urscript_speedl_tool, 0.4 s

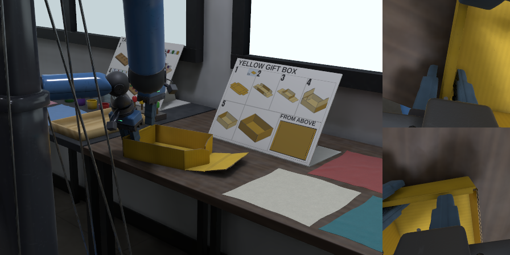R -134 465 1613, -9 99 5, 49 0 87, 0. L -186 521 1543, 14 94 31, 87 3 -49, 24. Base. Camera 553, 0 29 96, 100 -1 0

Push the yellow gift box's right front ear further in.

speedl(in_tool([-0.006, 0.000, -0.022, 0.00, 0.00, 0.00]), a=5) # right
rq_move(251) # right
speedl(in_tool([-0.001, 0.000, -0.001, -0.04, 0.00, -0.01]), a=5) # left
rq_move(162) # left
set_base([0.000, 0.000, 0.000])
